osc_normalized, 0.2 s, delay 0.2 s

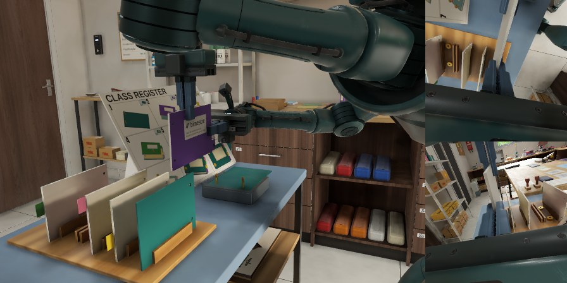R 421 216 181, -31 95 1, 95 31 1, 3. L 394 299 230, 0 0 -100, -95 -30 0, 3. Base. Camera -121 743 322, 69 -69 -22, -71 -70 -3

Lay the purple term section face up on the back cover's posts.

[0.000, 0.000, 0.000, 0.000, 0.000, 0.000, 0.99, 0.000, 0.000, 0.000, 0.000, 0.000, 0.000, 0.52, 0.000, 0.000, 0.000]
